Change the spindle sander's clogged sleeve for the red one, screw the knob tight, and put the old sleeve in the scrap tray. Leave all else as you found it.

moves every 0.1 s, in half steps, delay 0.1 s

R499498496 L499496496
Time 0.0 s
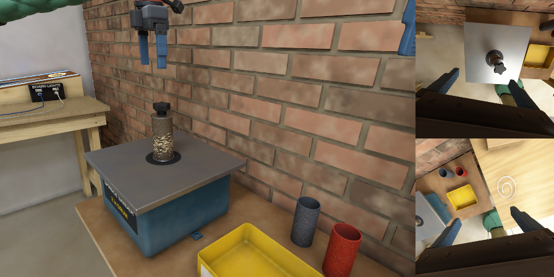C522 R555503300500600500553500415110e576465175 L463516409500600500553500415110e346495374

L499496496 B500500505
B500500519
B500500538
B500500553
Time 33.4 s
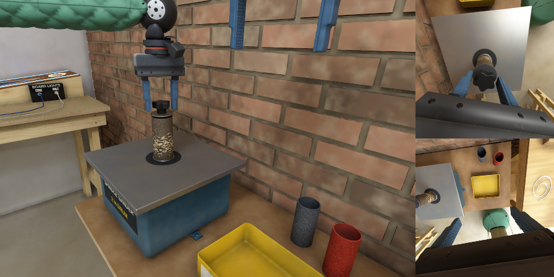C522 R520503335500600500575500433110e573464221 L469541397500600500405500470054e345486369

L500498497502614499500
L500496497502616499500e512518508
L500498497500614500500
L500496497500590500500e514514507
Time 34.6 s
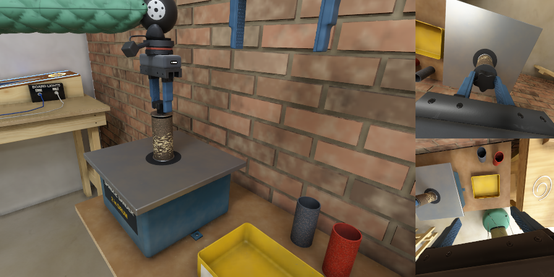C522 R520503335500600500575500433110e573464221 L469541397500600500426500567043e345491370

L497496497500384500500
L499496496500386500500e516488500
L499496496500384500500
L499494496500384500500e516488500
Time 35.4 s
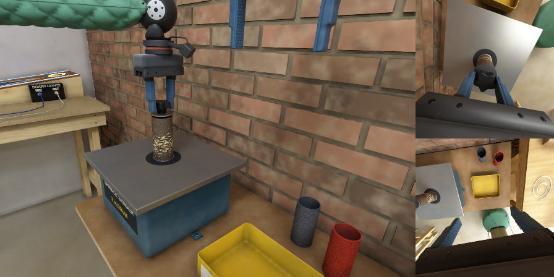C522 R520503335500600500575500433110e573464221 L469541397500600500436500423043e345485369

L500494497500384500500e517482499
L500494497500378500500
L500494497500380500500e519480498
L500494497500382500500
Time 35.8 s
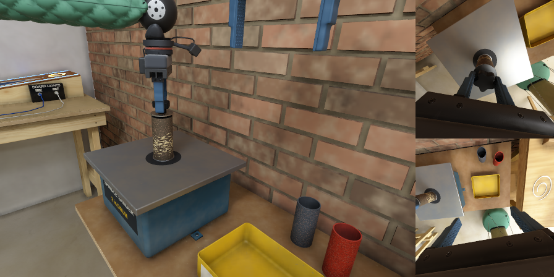C522 R519503335500600500575500433110e573464221 L469541397500600500513500401043e346481368

L500494497500378500500e517478496
L500492497500378500500
L500492497500380500500e519476495
L500492497500382500500e519478495
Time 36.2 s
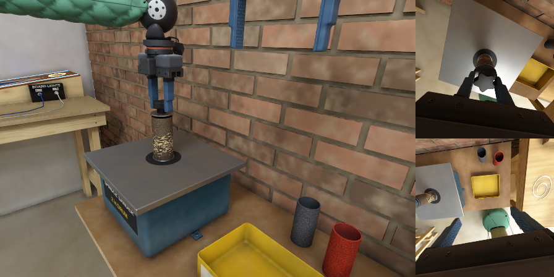C522 R520503335500600500575500433110e573464221 L469541397500600500584500445043e346477366

L500492497500380500500e519476495
L500492497500380500500e519478495
L500492497500378500500e521474494
L500492497500380500500e519474492
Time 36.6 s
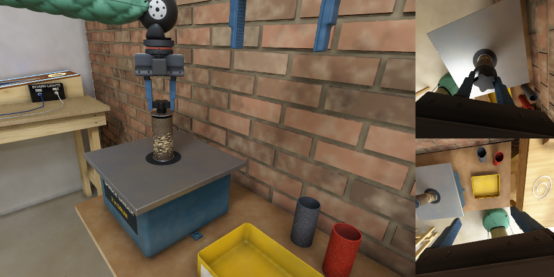C522 R520503335500600500575500433110e573464221 L469541397500600500597500526043e347471364

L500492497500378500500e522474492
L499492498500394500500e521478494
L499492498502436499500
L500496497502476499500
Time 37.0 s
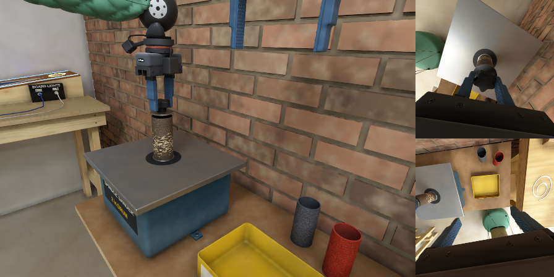C522 R520503335500600500575500433110e573464221 L469540397500600500550500587043e349465361

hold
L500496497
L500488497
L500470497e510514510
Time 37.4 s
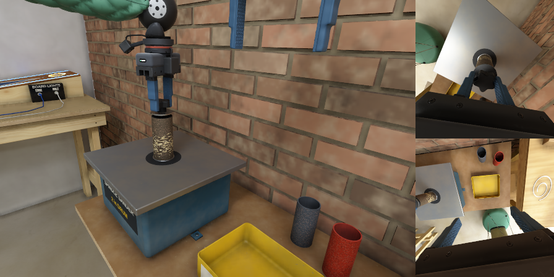C522 R520503335500600500575500433110e573464222 L469540397500600500546500589043e349465361

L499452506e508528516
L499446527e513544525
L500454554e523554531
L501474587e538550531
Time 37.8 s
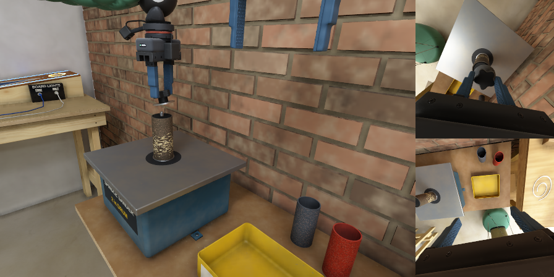C522 R520502335500600500575500433110e573464221 L469531401500600500547500588044e347469363

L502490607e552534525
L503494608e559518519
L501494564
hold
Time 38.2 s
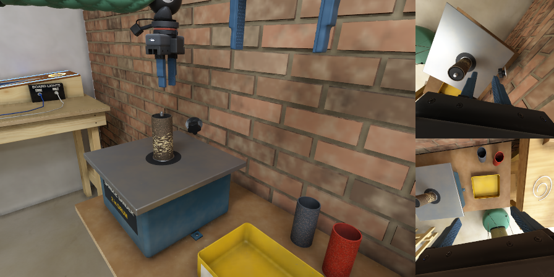C522 R520503335500600500575500433110e573464221 L470530422500600499546500589034e354475367

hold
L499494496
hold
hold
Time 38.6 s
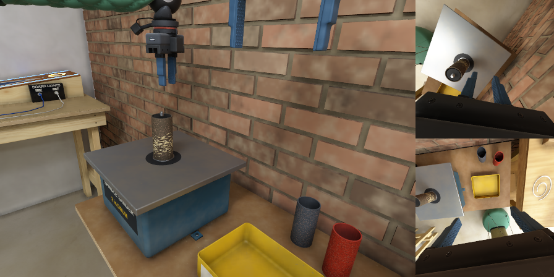C522 R519502335500600500575500433110e573464221 L469529423500600500547500588034e354475367

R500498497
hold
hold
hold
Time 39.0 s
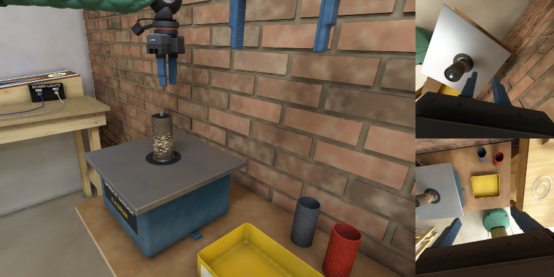C522 R520503335500600500575500433110e573464221 L469529423500600500547500588034e354475367

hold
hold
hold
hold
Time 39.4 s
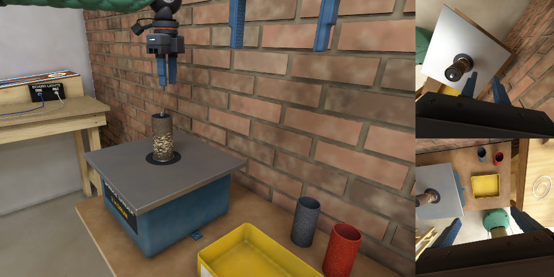C522 R519503335500600500575500433110e573464221 L469529423500600500547500588034e354475367

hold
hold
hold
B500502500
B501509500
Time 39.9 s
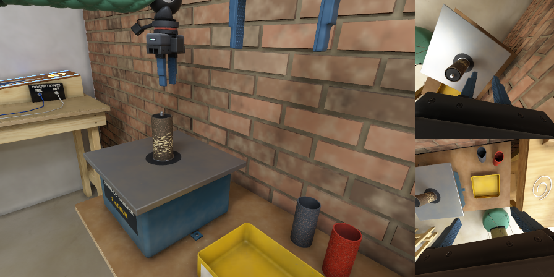C522 R519503335500600500575500433110e573464221 L469529423500600500547500588034e354475367

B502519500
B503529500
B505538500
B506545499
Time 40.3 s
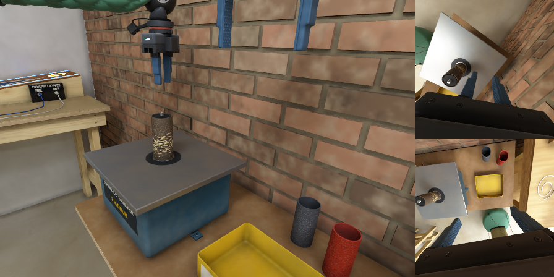C522 R514503341500600500575500433110e568464227 L464529429500600500547500588034e349476372

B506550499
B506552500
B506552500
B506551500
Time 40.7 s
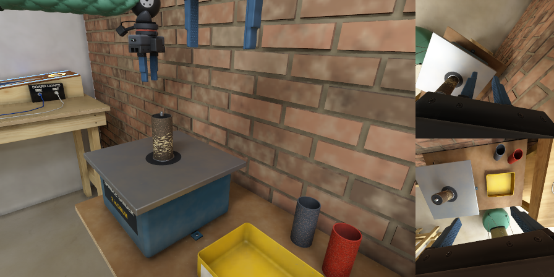C522 R500503357500600500575500433110e556464241 L450529445500600500547500588034e337476387

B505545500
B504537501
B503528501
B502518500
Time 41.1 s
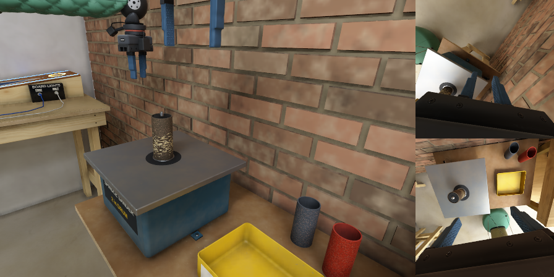C522 R488503370500600500575500433110e544464254 L438530458500600500547500588034e325475401

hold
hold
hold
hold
